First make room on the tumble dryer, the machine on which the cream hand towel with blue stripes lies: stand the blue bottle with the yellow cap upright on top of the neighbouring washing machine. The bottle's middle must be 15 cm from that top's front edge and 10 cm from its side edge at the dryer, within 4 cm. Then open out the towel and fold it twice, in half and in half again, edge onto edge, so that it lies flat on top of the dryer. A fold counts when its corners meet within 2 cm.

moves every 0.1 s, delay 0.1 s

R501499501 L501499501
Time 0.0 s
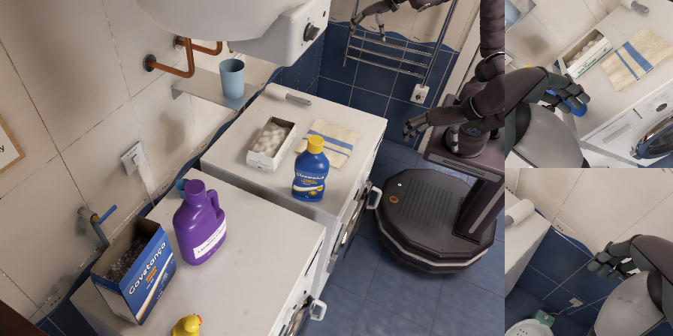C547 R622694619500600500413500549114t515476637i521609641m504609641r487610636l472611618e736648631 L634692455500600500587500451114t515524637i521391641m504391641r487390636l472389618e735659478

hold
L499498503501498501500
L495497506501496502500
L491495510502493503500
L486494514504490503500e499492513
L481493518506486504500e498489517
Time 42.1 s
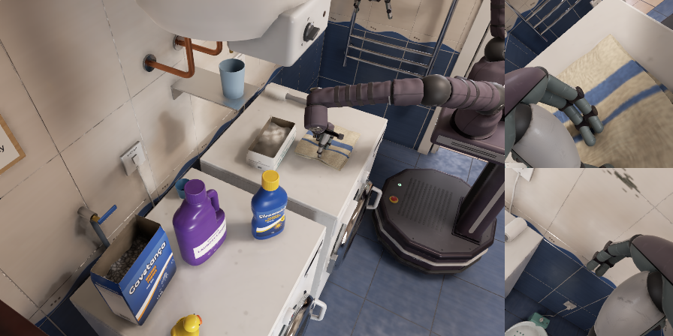C547 R622669619500600500413500549114t515475637i523609641m506609641r491532570l478532563e737623631 L571758515500600500452500412029t515492640i524444640m507453641r491468570l478468562e640671489

L502502501t500495499m499501499
Lt500485498i499504499m499505496r500500498l500500499
Lt501475496i498509497m499510494r500500496l500500497
Lt502470494i498513495m499513493
Lt502476495i498513496m499510496r500499496l500500497
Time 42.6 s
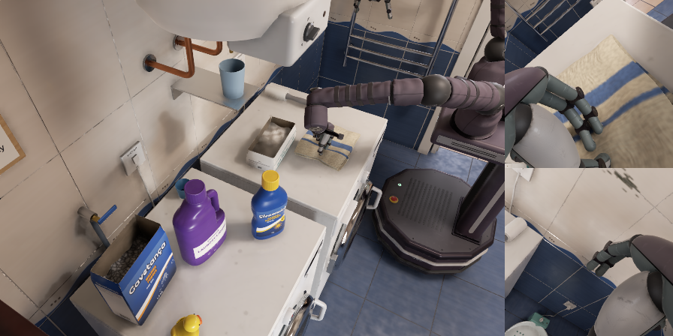C547 R622669619500600500413500549114t515475637i523609641m506609641r491532570l478532563e737623631 L571758515500600500452500412009t515478638i523446639m506461636r491468567l478468560e640671489

Lt501483495i498511497m499506498r500499496l500499497
Lt500488497i499507499l500499497
Lt500488497i499508499r500499497l500499497
L501498500i499507498m499503499r500499497
L501496499t499496499i500498500m500495502r501500500l500500501
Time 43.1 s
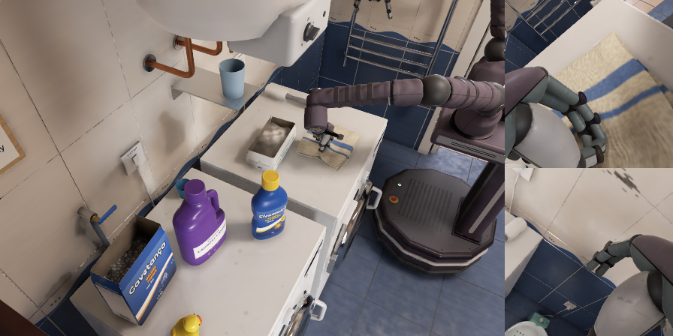C547 R622669619500600500413500549114t515475637i523609641m506609641r491532570l478532563e737623631 L571758515500600500452500412000t517465637i523457638m506466635r491466561l478467555e640671489

L501494498500501501500t498513502i502486501m501475505r500502506l500501505
L500492498t498525503i502473503m503459507r500502508l500501506
L500492498t498528503i501474502m501471504r500501507l500501505
L500494499t499521500i499482500m499480499
L501496500t499506500i499493500
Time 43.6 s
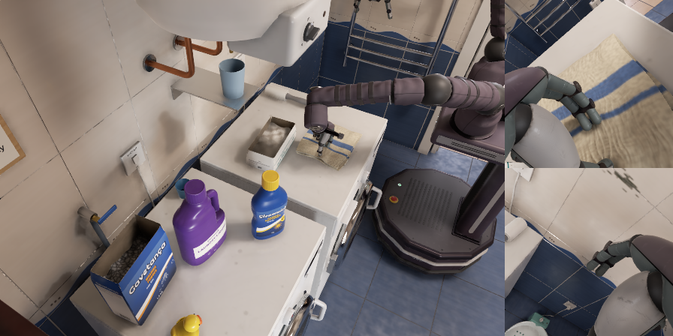C547 R622669619500600500413500549114t515475637i523609641m506609641r491532570l478532563e737623631 L570756514499600500451500413051t515493640i524426640m507427641r491468570l478468562e640671489

Lt500499500m499497499
Lt500496500
hold
hold
hold
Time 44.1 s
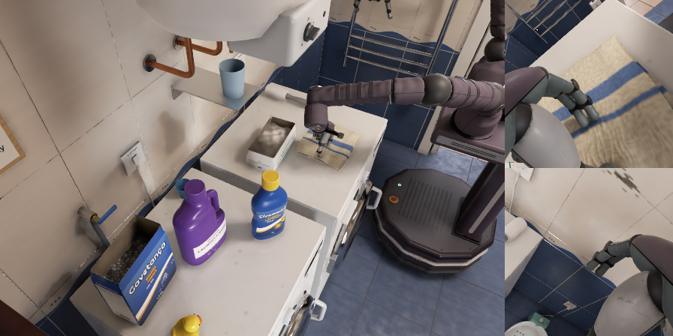C547 R622669619500600500413500549114t515475637i523609641m506609641r491532570l478532563e737623631 L570756515499600500451500413052t515492639i524424641m506424640r491468570l478468562e641670489

hold
hold
hold
L501501500
L501503500
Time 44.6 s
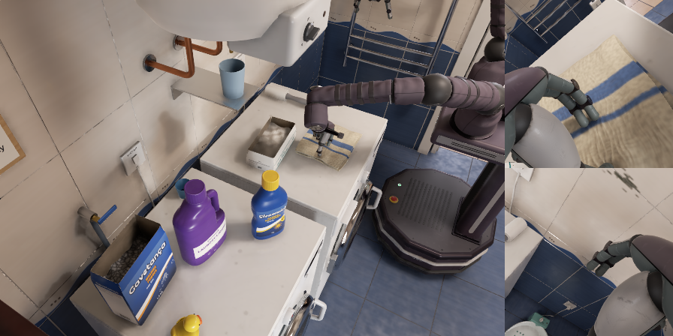C547 R622669619500600500413500549114t515475637i523609641m506609641r491532570l478532563e737623631 L570756515499600500451500413052t515491639i524424641m506424640r491468570l478468562e641670489

L501504500
L501504501
L502503501i500501499
L502503501t500496500i500503499m500502500r500500499l500500499
Lt501493500i500504500m500503500r500500496l500500497
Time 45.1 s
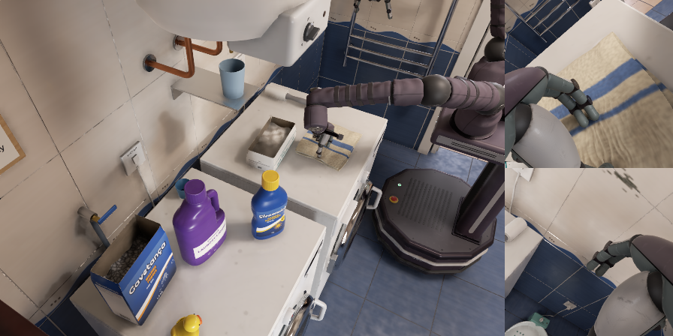C547 R622669619500600500413500549114t515475637i523609641m506609641r491532570l478532563e737623631 L570757515499600500451500413051t515491639i524425640m506425640r491468570l478468562e640671489

L501501500i500504500
Lt500497500r500500496l500500497
Lr500499496l500499497
Lt500501500
Lt499500500i500502500m500501500r500499499l500499499
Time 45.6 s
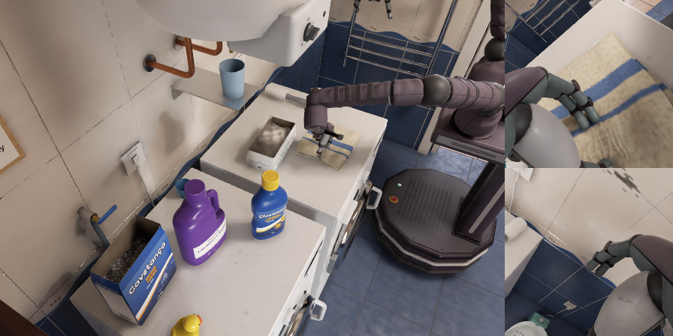C547 R622669619500600500413500549114t515475637i523609641m506609641r491532570l478532563e737623631 L570758515499600500451500413044t515487639i524428640m506427640r491467564l478468558e640671489

Lr500500501l500500501
L501502499r500500503l500500502
hold
Lt500501500r500500503l500500502
hold
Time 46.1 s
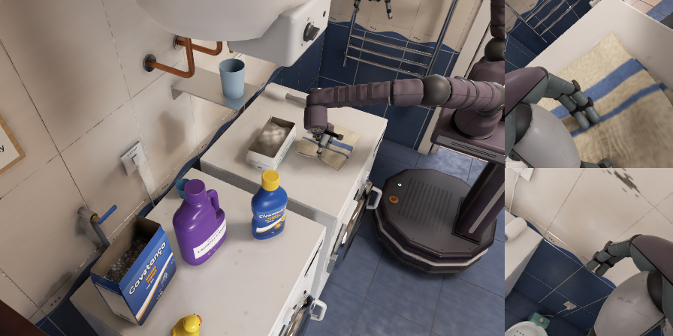C547 R622669619500600500413500549114t515475637i523609641m506609641r491532570l478532563e737623631 L570758515499600500451500413044t515487639i524428640m506428640r491467566l478467559e640672489

hold
L502502500t500495500i500504500m500503500
Lt501486498i499508498m500507498r500500498l500500499
L502502501t501476496i498513497m500512497r500500496l500500497
L503502502t502475495i498514497m500512497
